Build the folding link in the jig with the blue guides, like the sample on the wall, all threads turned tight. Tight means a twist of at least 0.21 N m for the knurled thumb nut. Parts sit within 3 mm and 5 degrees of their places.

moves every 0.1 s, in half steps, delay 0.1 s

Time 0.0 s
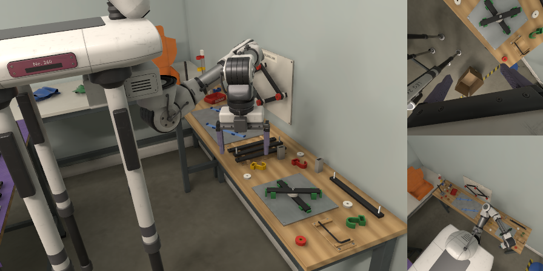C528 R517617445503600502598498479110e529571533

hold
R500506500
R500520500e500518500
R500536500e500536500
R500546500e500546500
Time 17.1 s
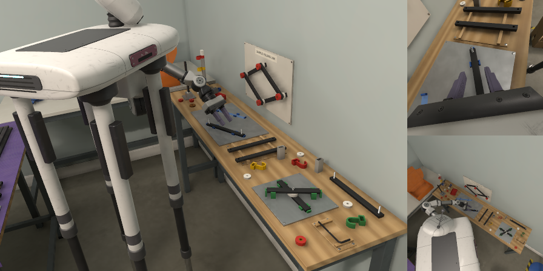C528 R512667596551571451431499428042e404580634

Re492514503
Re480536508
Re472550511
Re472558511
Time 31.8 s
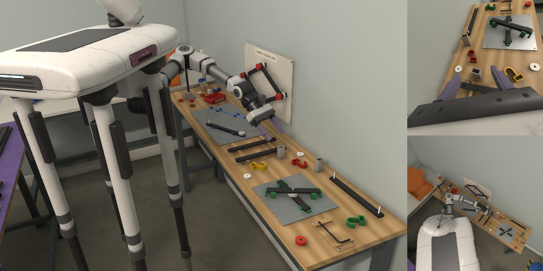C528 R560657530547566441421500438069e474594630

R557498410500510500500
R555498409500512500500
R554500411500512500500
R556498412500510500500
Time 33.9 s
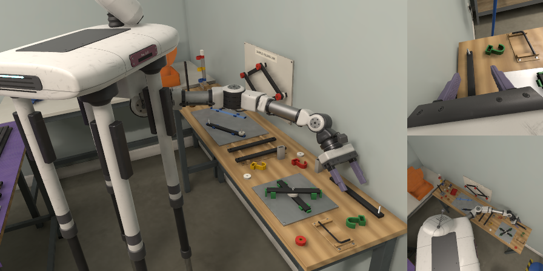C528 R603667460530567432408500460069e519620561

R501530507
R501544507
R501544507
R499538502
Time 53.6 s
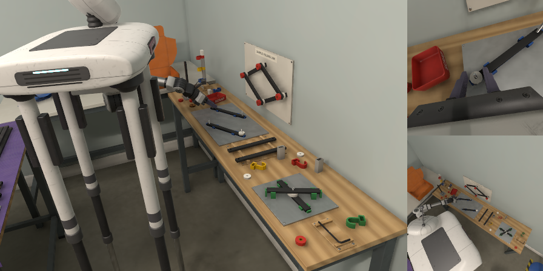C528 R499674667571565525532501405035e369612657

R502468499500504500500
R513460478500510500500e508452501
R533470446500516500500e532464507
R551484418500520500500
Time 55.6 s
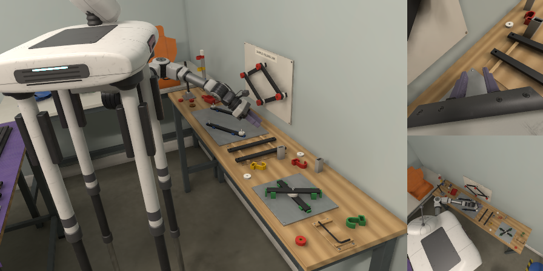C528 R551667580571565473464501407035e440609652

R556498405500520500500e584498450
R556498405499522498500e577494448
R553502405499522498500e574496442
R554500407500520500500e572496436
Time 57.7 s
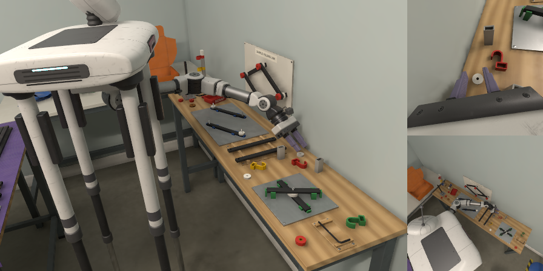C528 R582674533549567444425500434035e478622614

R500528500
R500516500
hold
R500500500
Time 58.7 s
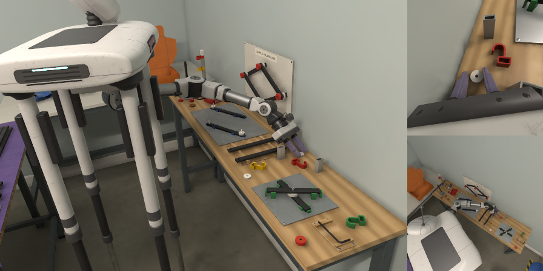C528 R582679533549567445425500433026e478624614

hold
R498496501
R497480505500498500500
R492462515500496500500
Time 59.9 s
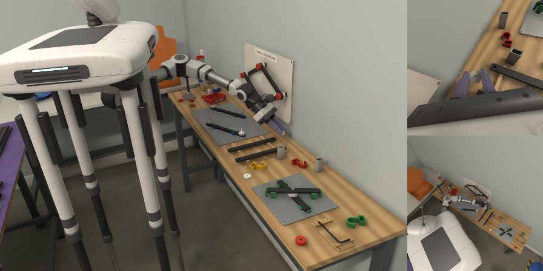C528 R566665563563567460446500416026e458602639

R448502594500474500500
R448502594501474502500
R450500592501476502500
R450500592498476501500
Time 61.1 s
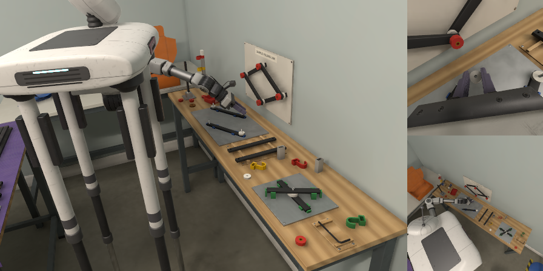C528 R533665622575567499499500400026e409603660

R472502553501486502500
R480502535500490500500
R489500518500494500500
hold
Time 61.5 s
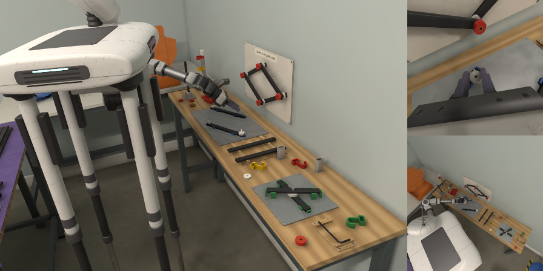C528 R528665631574567505507500400026e403603661

hold
hold
hold
R514502501
R527502504501500502500
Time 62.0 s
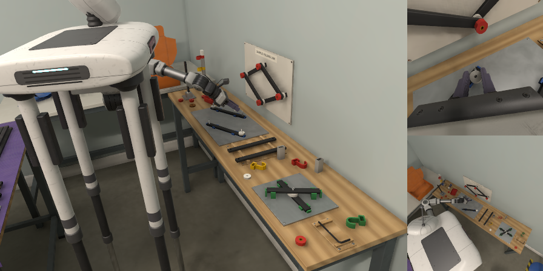C528 R528665631574567505507500400026e404603661

R532504504
R531504505501500502500
R521506503501500502500
R510508499
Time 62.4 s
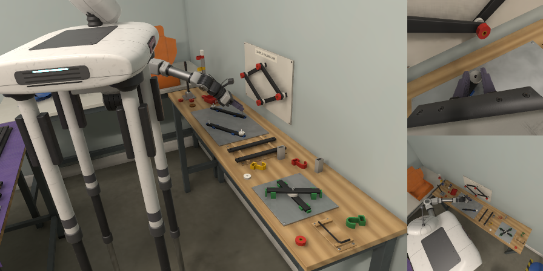C528 R535666632573568506507501400026e410604660

R503508500e504496499
R500506500e500498500
hold
hold
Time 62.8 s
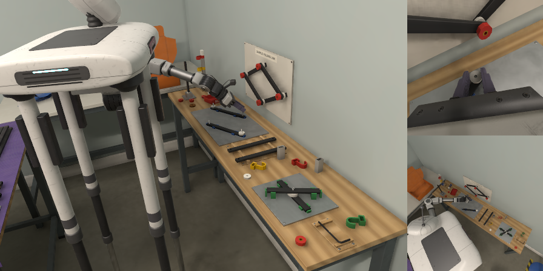C528 R536668632573568506507501400026e411604660

R500502500
hold
hold
hold
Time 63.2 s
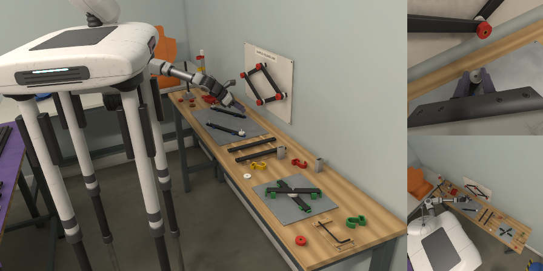C528 R536668632573568506507501400026e411604660

R500512500
R500524500
R498530501
R498526501
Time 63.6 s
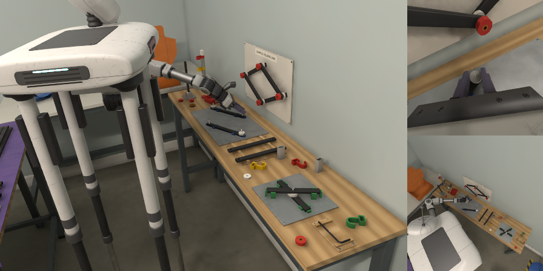C528 R535672632573568506507501400026e411608661

R500516500
hold
hold
R500502500500500500516
hold
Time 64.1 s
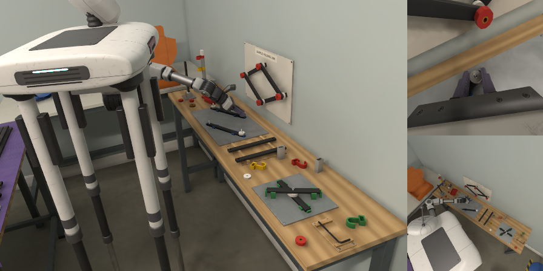C528 R535674632573568506507501400025e411610661

hold
hold
hold
hold
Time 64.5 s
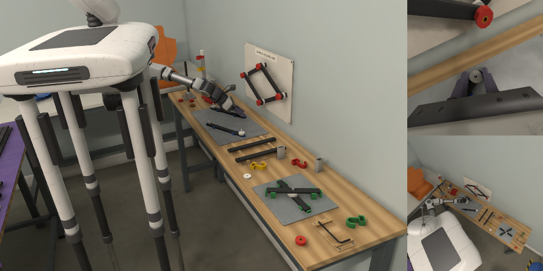C528 R535674632573568506507501400042e411610661

R499494498
R498478494500502500500
R497458484500506500500e502460496
R493448458500512500500e499450496
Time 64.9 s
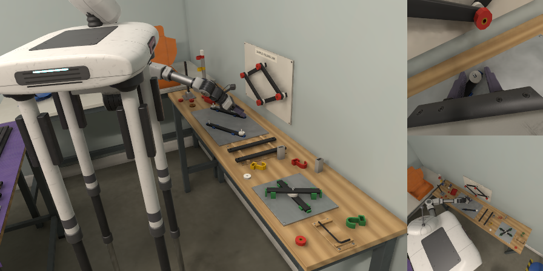C528 R535671631574568505506501400041e410606661

R486450431500518500500e502452493
R479470407500524500500e502470496
R479488395499530498500e512488495
R479500389499532498500e516496497
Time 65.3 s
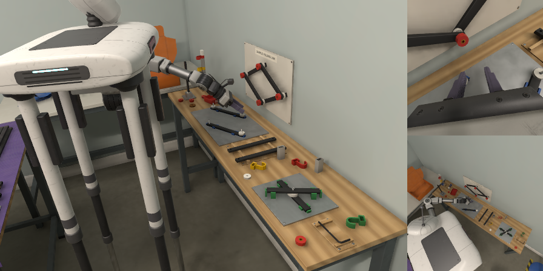C528 R532663615574567494491501400041e411599660

R476502389499532498500e520498496
R475502387499530498500e527500495
R475500387499530498500e533498493
R476500389499530498500
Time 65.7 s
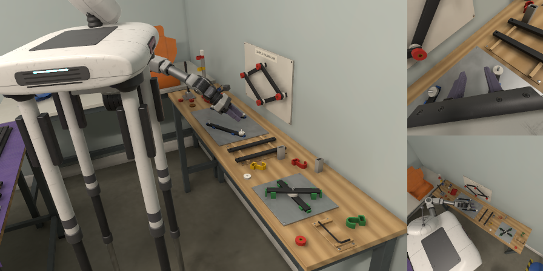C528 R527663591571566477469501405041e417599659

R475500390500532500500
R475500390500532500500e551496486
R474500389499530498500e555496482
R474500389499530498500
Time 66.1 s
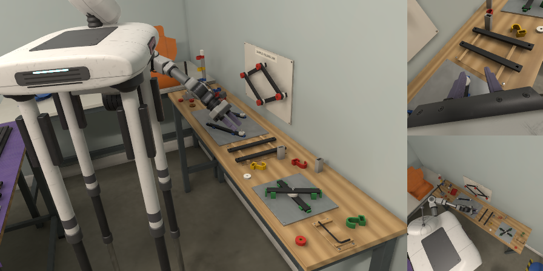C528 R521663568565566461448501415041e427599656

R475500390497530500500
R475500390497530500500e566502473
R475500393499530498500
R475500403499528498500
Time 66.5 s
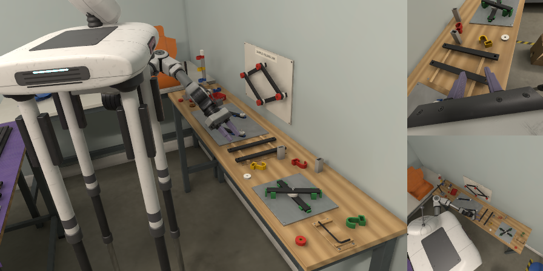C528 R516663544555565447431500428041e441600650

R478500416497524500500
R484498438498518501500e540492473
R489498459500512500500e527488480
R494500481
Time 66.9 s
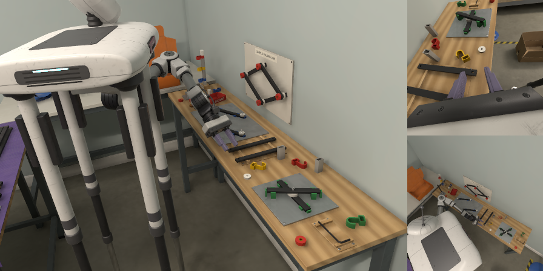C528 R512663528546564439420500440041e451600644

R498500494
hold
hold
B499500500
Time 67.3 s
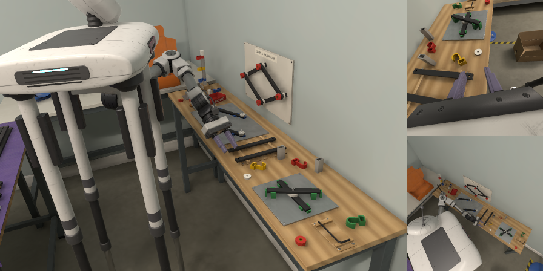C528 R511663526545564438419500441041e451600644

B492498505
B480495513
B466492522
B454489530
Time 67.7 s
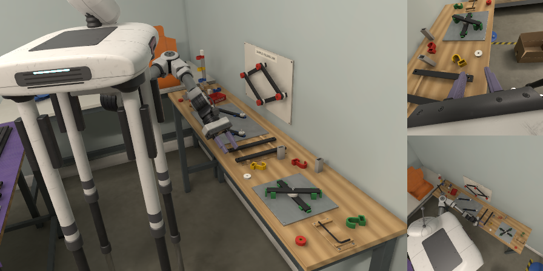C528 R513663523547564440421500438041e448600638

B446487536
B442485539
B441485539
B444486537
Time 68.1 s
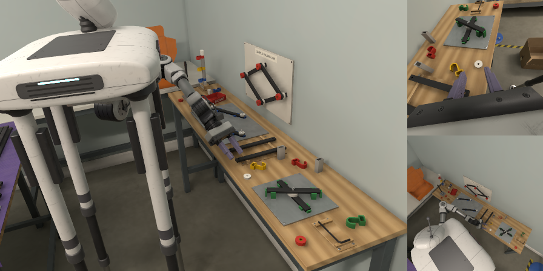C528 R517663511554564445429500430041e441600619

B451488533
B461490526
B474494518
B488497508
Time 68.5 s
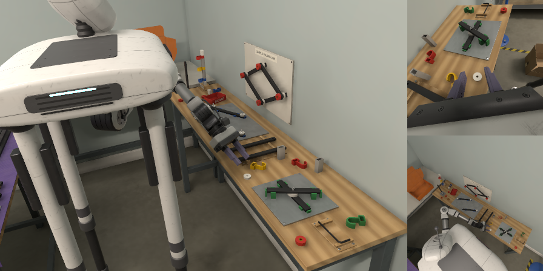C528 R522663503558564450435500424041e437600604

hold
hold
hold
hold
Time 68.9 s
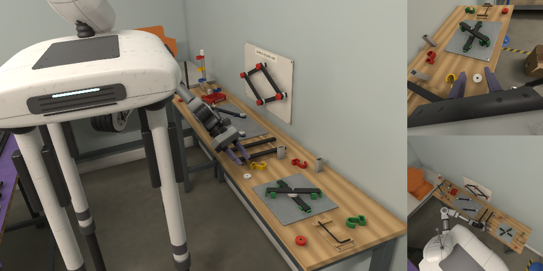C528 R522663503558564450435500424041e437600604

hold
R499510503
R496520506
R496522506
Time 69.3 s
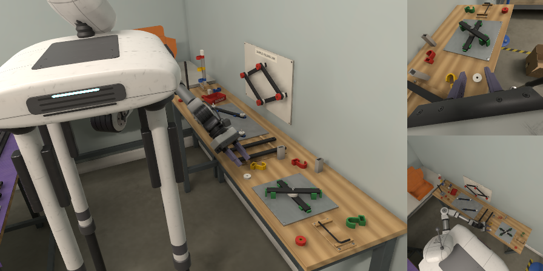C528 R522665504558564450435500424041e436602604

R496516505
R497510504
hold
hold
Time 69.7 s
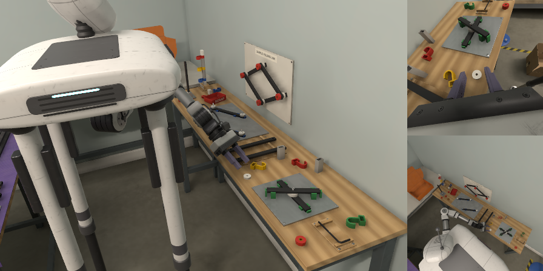C528 R521667505558564450435500424041e436604605

hold
R508512494
R517528489
R520540485
R519542488e523538493
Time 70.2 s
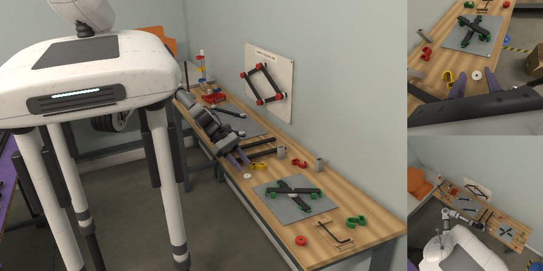C528 R523671503558564450435500424041e439610604

R512536492
R505526497
R500514500
hold
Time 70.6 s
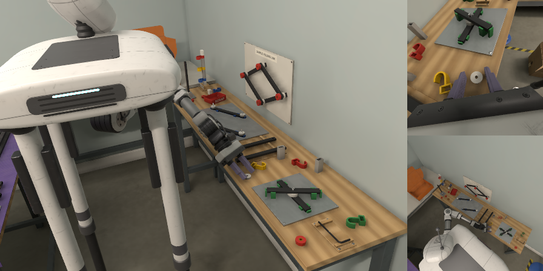C528 R525678501558564450435500424041e441615603

hold
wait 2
R501498502
hold
hold
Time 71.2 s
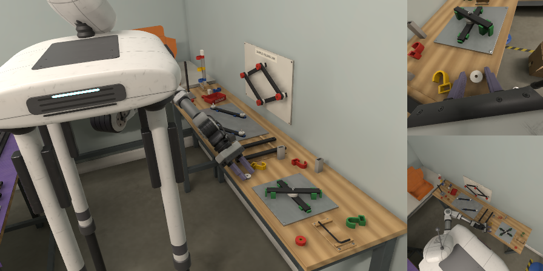C528 R525678502558564450435500424041e441615603

hold
R500500500500502500460
R500500500500502500460
R500500500500500500460
hold
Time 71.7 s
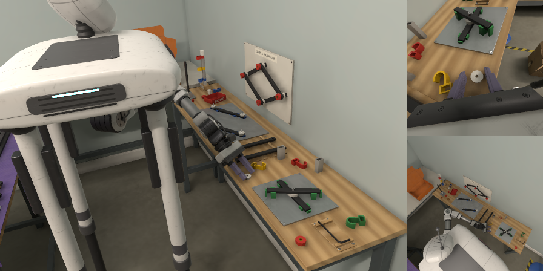C528 R525678502558564450434500425041e441614603

hold
R500500500500500500472
hold
hold
R497490504
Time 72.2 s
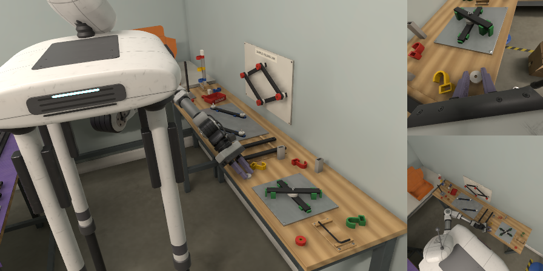C528 R525678502558564450434500425027e441615603

R497470511500498500500
R490452528500492500500
R481442550500488500500e445448519
R474452576500482500500e421452525
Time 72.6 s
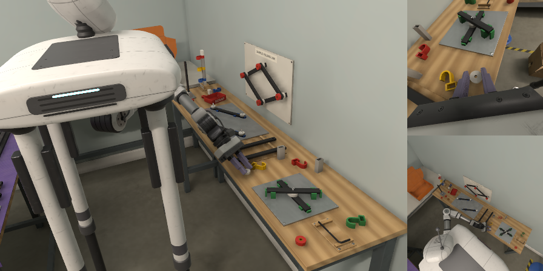C528 R524670506560564452437500422027e434607606

R469476592500476500500e407476525
R465494603500472500500e396500524
R464500606500470500500e393506519
R464502609500470500500e395502509
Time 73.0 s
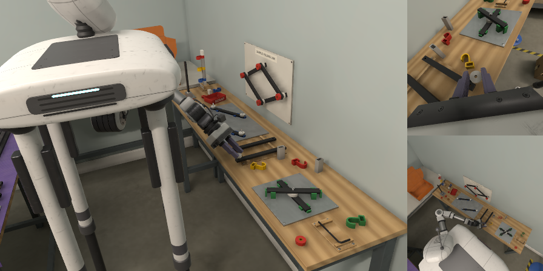C528 R517665526567564463452500412027e413605611

R463502607500472500500e395496505
R463500607500472500500e397496497
R463500607501472502500e403494491
R463502607501472502500e410494486
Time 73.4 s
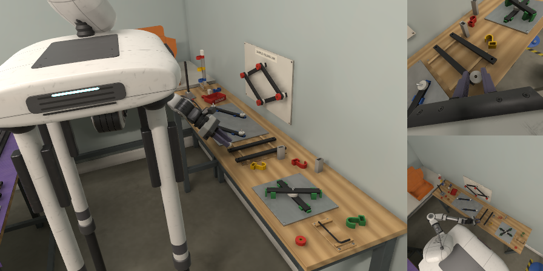C528 R509666549574564478472500404027e390604610

R464500609500472500500e412490482
R464502609500470500500e422492479
R463500607500470500500e426492478
R462500605500472500500e434494476
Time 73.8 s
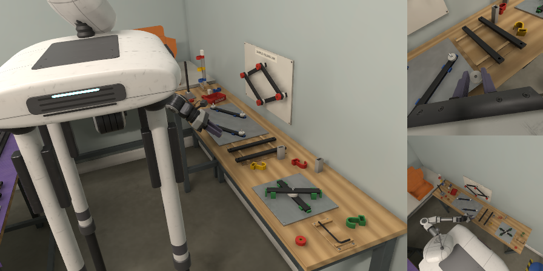C528 R501666572576564494493500400027e373602606

R461500608500472500500e440494475
R462500610502470499500e445494476
R461500608500470500500
R462498601501472502500
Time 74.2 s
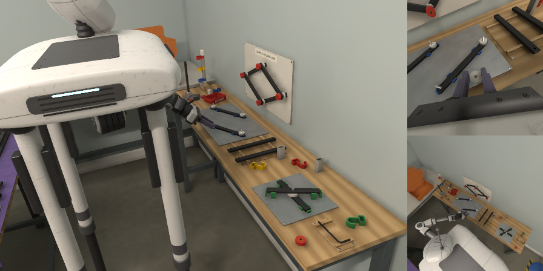C528 R493666595576564511514500401027e361600601

R466498592501476502500
R474500572500480500500e478500489
R481500550500486500500e485500492
R489500531502492499500e495500496
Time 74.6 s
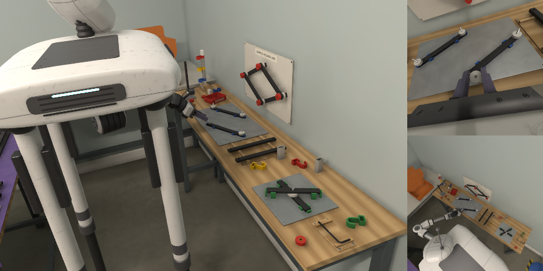C528 R486666613573565523530500405027e357600598

R496500513e499500498
Re500502500
hold
hold
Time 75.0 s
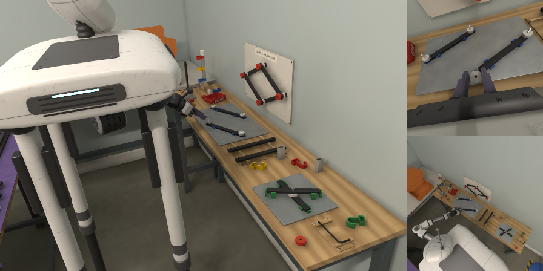C528 R485665616573564525532500405027e356600598

hold
R512500501
R525500505501500502500
R532502506
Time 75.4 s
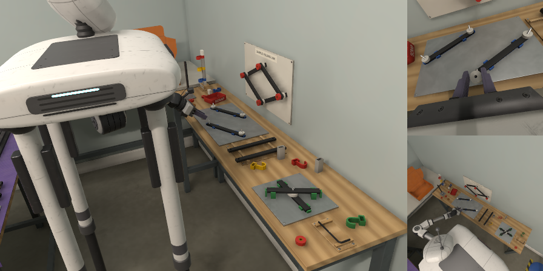C528 R488666616572564525532501405027e359601599

R530502507
R521504505
R510506502
R502508499
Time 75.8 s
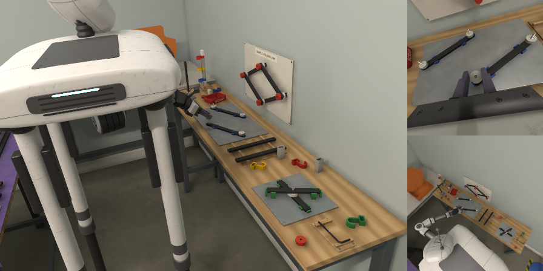C528 R493667617572565525532501405027e363603602

R500508500
hold
hold
hold
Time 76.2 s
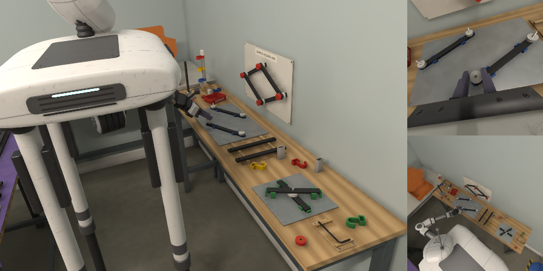C528 R493668617572565525532501405027e363604602

R500512500
R498524501
R498530501e504520503
R500526500e504518503
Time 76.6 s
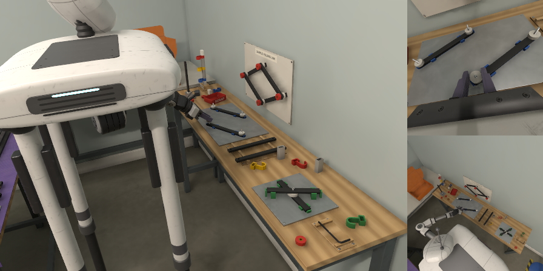C528 R492672617572565525532501405027e363607602

R500516500
hold
hold
hold
R500500500500500500510
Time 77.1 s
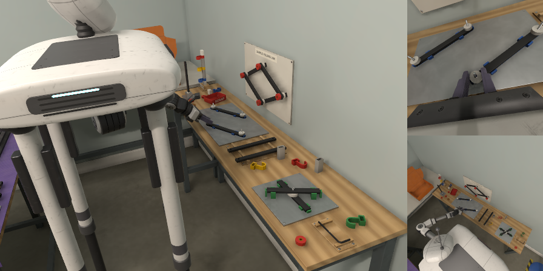C528 R492674617572565525532501405027e363609603

R500500500500500500505
hold
hold
hold
hold
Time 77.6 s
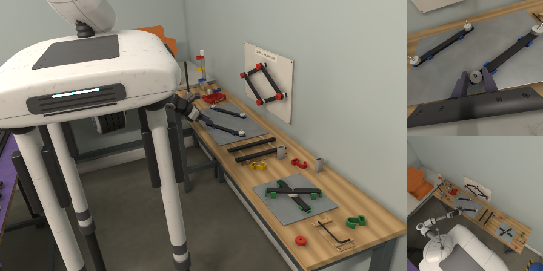C528 R492674617572565525532501405032e363609603

R503488496
R504466494
R515454477
R532456448499500503500e529478512
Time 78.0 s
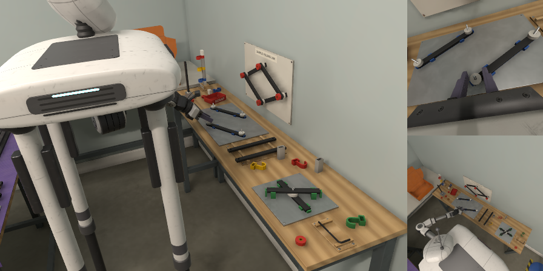C528 R494668615572565525533501405032e364605603

R546470423e551496521
R554486412499500503500e570518527
R558498407e583528530
R559500405498500501500
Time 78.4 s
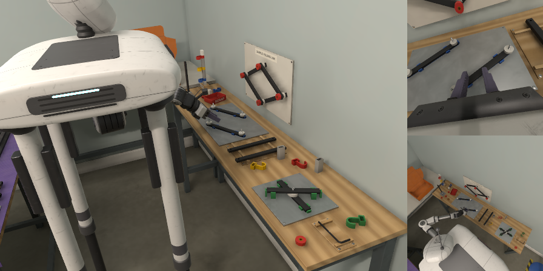C528 R505664597571566525533501405032e377607608

R558502403
R557500405499500503500e612518517
R557500405e617512509
R559502405499500503500e621514503
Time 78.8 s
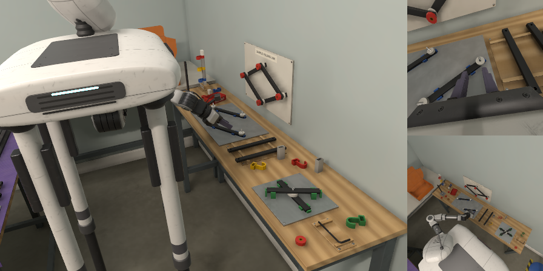C528 R517664577570567525533501405032e401612612

R558504403496500502500e622518493
R557498405e623508482
R557500405499500503500e622506475
R557498405e619506466
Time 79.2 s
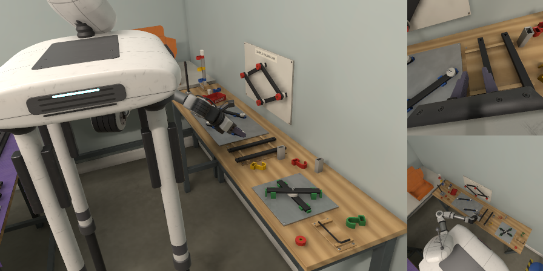C528 R529664556569568524533500406032e427614608

R554500409499502503500e610506459
R550502418
R540500434498500501500
R527500452
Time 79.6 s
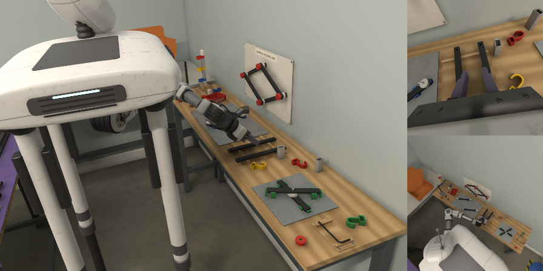C528 R540664539568569524532500405032e448616599

R515500472
R506500490
hold
hold
